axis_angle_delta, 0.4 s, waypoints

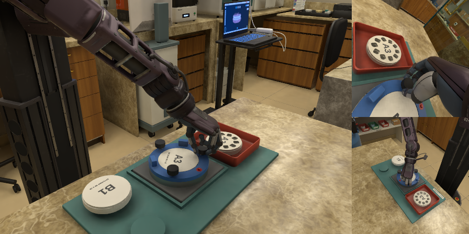R 543 -144 63, -1 -1 -100, 92 38 -2, 14, tips 11 26 103, 22 54 104, 4 52 103, -8 34 53, -18 33 48. Base. Camera 700 -678 427, -34 82 -45, 92 39 0

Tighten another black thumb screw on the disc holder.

position: 0.1 0.1 0.1; rotation: 0.00 -0.01 -1.00 39.8; gripper: 0.0; thumb: 0.9 4.5 -3.3; index: -0.7 -2.7 -1.3; middle: 0.0 -2.2 -1.2; ring: 0.0 0.0 -0.3; little: 0.0 0.0 -0.3
base: 0.0 0.0 0.0
